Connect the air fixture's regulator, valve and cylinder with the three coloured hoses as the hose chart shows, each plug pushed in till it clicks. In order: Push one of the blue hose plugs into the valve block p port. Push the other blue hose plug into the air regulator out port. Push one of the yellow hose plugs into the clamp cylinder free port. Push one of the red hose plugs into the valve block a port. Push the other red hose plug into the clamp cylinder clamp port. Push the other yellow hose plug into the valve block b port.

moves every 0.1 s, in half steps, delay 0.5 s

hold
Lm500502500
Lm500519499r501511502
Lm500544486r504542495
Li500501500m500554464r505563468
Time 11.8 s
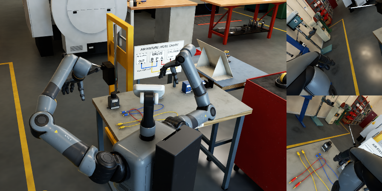C529 R543679631500600500426500567096t517487622i529606624m506607625r482607621e593708585 L415680576500600499574499433096t517513622i529394623m506393625r482393621e403663481

Lm500540458r503550450
Lm500517470r501522458
hold
Lm500501494r500501493
Lm500500496r500499495
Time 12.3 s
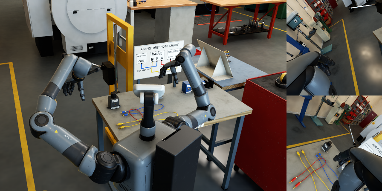C529 R543679631500600500426500567096t517487622i529606624m506607625r482607621e593708585 L415680576500600499574499433085t517513622i529394624m506428616r485424620e403663481

Rm500498500
Rm500481499r501490501
Rm500456486r504458495
Ri500499500m500446464r505437468
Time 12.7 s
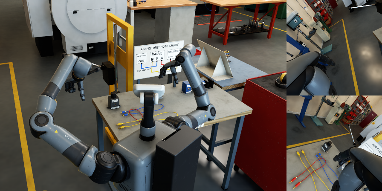C529 R543679631500600500426500567096t517487622i529606624m506607625r482607621e593708585 L415680576500600499574499433071t517513622i529395624m506456579r487461571e403663481

Rm500460458r503450449
Rm500483470r501479455
hold
Rm500499494r500500493
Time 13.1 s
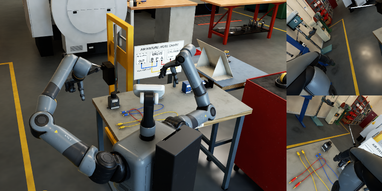C529 R543679631500600500426500567096t517487622i529606624m506593624r483599622e593708585 L415680576500600499574499433071t517513622i529395624m506456575r487460567e403663481

Rm500500496
Rm500500497r500500499
R494498501502500500500
R486494503504500501500
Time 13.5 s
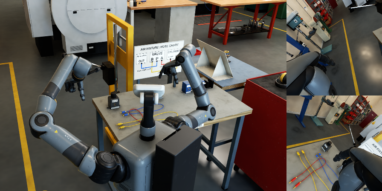C529 R543679631500600500426500567071t517487622i529605624m506544580r487540571e593708585 L415680576500600499574499433071t517513622i529395624m506456575r487460567e403663481

R477492506506500500500
R467490507508500500500e490490511
R459486509511500501500e487490514
R451482511513498503500e490490511
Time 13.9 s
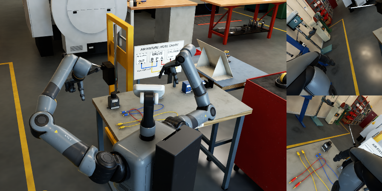C529 R543679631500600500426500567071t517487622i529605624m506544575r487540567e593708585 L415680576500600499574499433071t517513622i529395624m506456575r487460567e403663481

R442480509516498504500e488484511
R434476509519498503500e485480514
R425472507522498505500e485476514
R420472504524496506500e483478515
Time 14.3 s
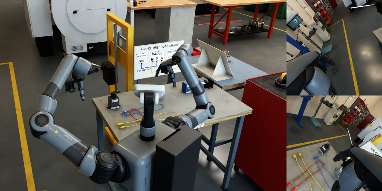C529 R537677633500600505426496567071t517487622i529605624m506544575r487540567e592706586 L415680576500600499574499433071t517513622i529395624m506456575r487460567e403663481

R416468501528494505500e481474515
R410466496531494507500e481468513
R406464489531492509500e484468510
R405464483533488508500e486466508
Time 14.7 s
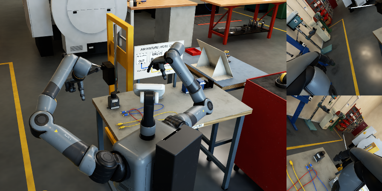C529 R523672635498598518425486565071t517487622i529605624m506544575r487540567e589702589 L416680576500600499574499433071t517513622i529395624m506456575r487460567e403662481

R403466477535484508500e487466505
R403468469537482507500e486464503
R406472462537480507500e489460499
R408476456537478507500e494458493
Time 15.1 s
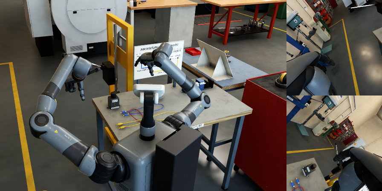C529 R504665636493592538424470557071t517487622i529605624m506544575r487540567e585695592 L415680576500600499574499433071t517513622i529395624m506456575r487460567e403663481

R415484450537474507500e494464491
R420490444536472505500e497464488
R427500442533470502500e500464485
R437510440531466498500e504470483
